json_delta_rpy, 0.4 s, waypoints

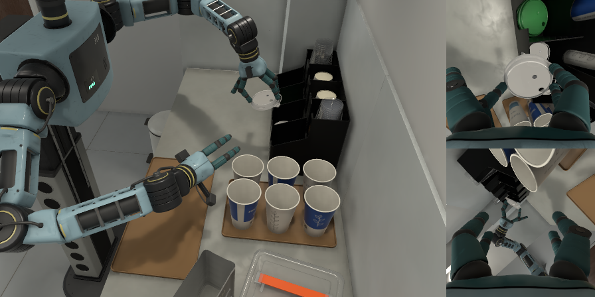R 478 -162 210, 36 88 -30, -68 3 -74, 100, tips 19 -58 131, 19 58 131, -19 58 131, -19 -58 131. L 572 167 186, 29 0 -96, 95 -13 29, 112, tips 19 52 132, 19 -92 115, -19 -31 131, -19 60 132. Base. Camera 591 -845 855, -10 74 -67, 99 13 0

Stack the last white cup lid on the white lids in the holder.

{"right": {"position": {"x": 3.6, "y": -21.5, "z": -3.7}, "rotation": {"roll": -11.3, "pitch": -17.0, "yaw": 5.1}, "index": {"index_x": 0.0, "index_y": -0.1, "index_z": 0.1}, "middle": {"middle_x": 0.0, "middle_y": -0.1, "middle_z": 0.1}, "ring": {"ring_x": 0.0, "ring_y": 0.0, "ring_z": 0.1}}, "left": {"position": {"x": -0.3, "y": 0.1, "z": -0.1}, "thumb": {"thumb_x": -0.1, "thumb_y": -1.2, "thumb_z": -0.2}, "middle": {"middle_x": 0.0, "middle_y": 10.5, "middle_z": -1.8}, "ring": {"ring_x": 0.0, "ring_y": -10.1, "ring_z": 2.5}}, "base": {"forward": 0.0, "left": 0.1, "turn_left": 0.0}}
